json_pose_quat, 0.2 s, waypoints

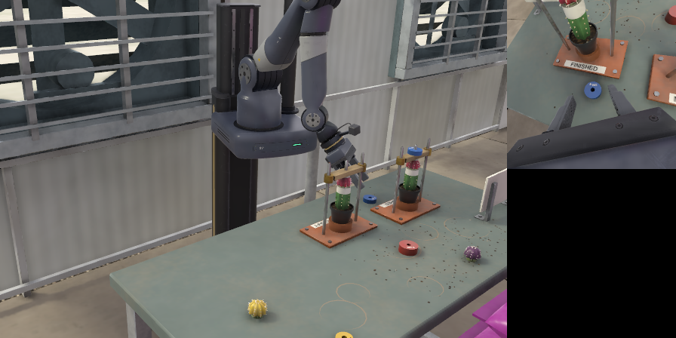R 425 175 59, 44 50 -75, 75 -66 0, 60. Camera 1603 -618 646, -86 34 -38, 36 93 3
{"arm": {"position": [0.425, 0.175, 0.059], "rotation": [0.145, -0.851, -0.386, -0.325], "gripper": 0.060}}

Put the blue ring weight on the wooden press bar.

{"arm": {"position": [0.428, 0.179, 0.053], "rotation": [0.144, -0.853, -0.383, -0.325], "gripper": 0.057}}
